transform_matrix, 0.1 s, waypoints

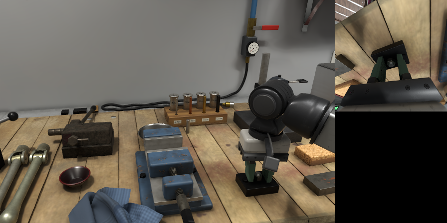R 707 -70 40, 0 0 -100, 84 55 0, 29. Camera 595 455 412, 53 -75 -40, -82 -57 0
matrix: -0.548 0.836 0.004 0.707 0.836 0.548 0.000 -0.070 -0.002 0.003 -1.000 0.040; gripper: 0.029

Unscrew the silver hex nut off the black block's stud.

matrix: -0.082 0.997 0.004 0.707 0.997 0.082 -0.001 -0.070 -0.001 0.004 -1.000 0.040
